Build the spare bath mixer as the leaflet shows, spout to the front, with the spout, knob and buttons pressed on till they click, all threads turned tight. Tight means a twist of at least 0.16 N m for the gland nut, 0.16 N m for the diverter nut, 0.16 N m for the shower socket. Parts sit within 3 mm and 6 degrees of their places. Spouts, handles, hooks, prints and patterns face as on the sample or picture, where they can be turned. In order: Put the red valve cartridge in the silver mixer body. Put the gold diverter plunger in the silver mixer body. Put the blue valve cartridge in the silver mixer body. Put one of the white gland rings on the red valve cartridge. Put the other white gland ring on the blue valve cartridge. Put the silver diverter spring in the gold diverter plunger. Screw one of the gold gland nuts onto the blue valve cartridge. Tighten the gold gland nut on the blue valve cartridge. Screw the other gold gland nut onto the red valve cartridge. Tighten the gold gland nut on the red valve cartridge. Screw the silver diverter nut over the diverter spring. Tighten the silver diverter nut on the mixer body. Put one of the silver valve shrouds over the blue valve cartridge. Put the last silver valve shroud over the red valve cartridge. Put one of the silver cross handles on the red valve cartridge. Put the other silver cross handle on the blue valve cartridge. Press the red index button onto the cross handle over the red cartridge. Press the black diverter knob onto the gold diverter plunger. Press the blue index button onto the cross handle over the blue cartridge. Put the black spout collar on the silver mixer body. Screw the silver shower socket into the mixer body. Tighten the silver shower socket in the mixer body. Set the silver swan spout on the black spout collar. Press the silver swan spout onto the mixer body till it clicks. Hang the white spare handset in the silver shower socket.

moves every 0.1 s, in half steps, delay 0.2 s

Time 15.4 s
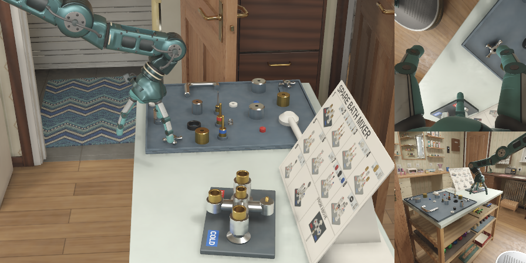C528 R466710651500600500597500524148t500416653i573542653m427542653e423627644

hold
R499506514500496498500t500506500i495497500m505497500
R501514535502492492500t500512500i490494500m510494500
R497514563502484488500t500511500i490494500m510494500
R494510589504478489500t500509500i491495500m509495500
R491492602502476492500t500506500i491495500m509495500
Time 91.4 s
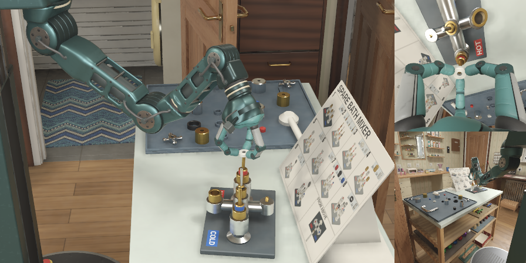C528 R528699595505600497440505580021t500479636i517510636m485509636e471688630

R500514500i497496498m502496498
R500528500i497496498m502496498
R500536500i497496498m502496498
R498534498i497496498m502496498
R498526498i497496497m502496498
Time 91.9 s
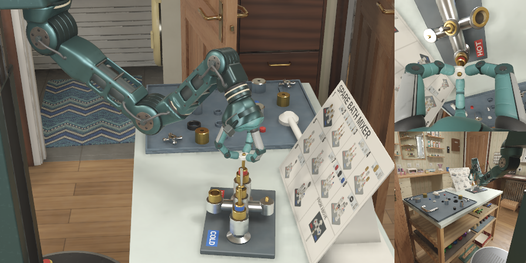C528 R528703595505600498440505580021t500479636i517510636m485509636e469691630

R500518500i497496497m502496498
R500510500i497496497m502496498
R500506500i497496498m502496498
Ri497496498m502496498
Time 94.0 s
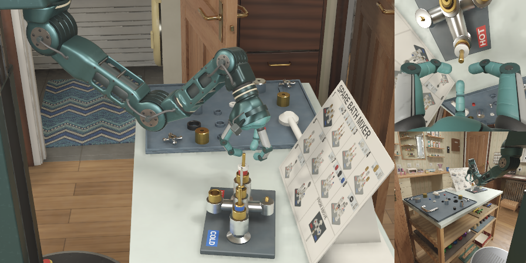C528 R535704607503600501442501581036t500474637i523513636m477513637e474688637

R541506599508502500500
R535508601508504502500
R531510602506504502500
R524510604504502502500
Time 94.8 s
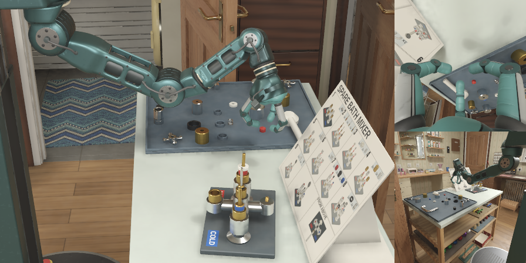C528 R548707651500600509445492583036t500474637i523513636m477513637e481682660

R500514606502502504500
R494516606
R490516606500502502500
R484516604498502502500
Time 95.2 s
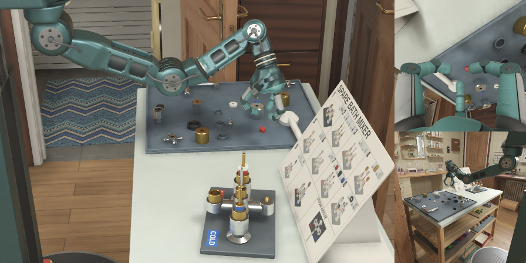C528 R548711675498599511447490584036t500474637i523513636m477513637e481680673

R480516604
R474518604498500502500
R471518602496502502500
R467520600
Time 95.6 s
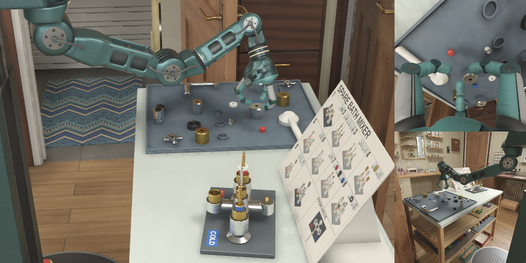C528 R544714697497600509448491585036t500474637i523513636m477513637e478678686

R463520597496500500500
R457522593494502500500
R455522589494502498500
R459522573494504496500
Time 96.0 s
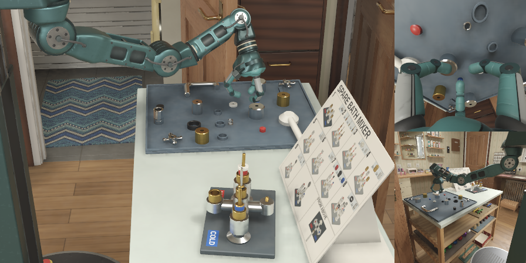C528 R535719718497600505449494586036t500474637i523513636m477513637e473677698

R465522556494504496500
R480526530496504498500
R494526510498502498500
R500518500
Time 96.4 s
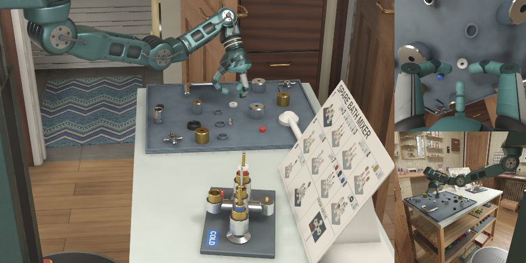C528 R528724730500600501451499587036t500474637i523513636m477513637e468677706

R500510500500500500500
hold
hold
hold
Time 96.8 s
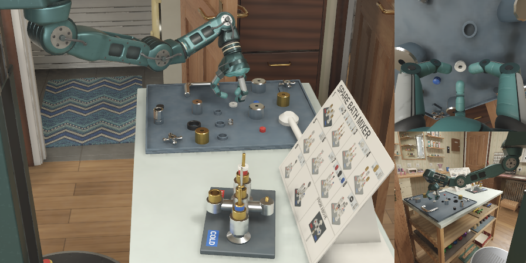C528 R528727730500600500452500588036t500474637i523513636m477513637e467678706

R502518500
R502536500
R500536500
R500524502
R500514500
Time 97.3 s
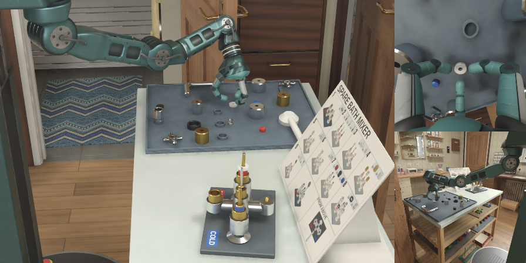C528 R528731731500600500452500587036t500474637i523513636m477513637e467678706

R500508500
hold
hold
hold
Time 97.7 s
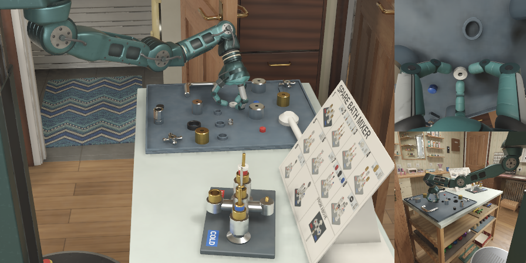C528 R529734731500600500452500587036t500474637i523513636m477513637e467678706

hold
Rt500507500i496498500m505497500
hold
Ri496498500
Rt500503500i496498500m505497500
Rt500502500i496498500
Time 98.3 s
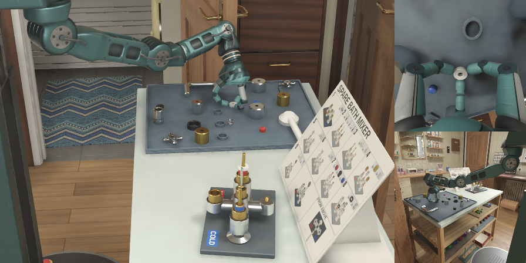C528 R529734731500600500452500587027t500479636i520511636m481511637e467678706

Rt500503500i496498500m505497500
Rt500500499i498499499m502499498
Rt500501498i496498497m504497497
R500496498m504497496
R500484500
R502466496500500502500m504498498
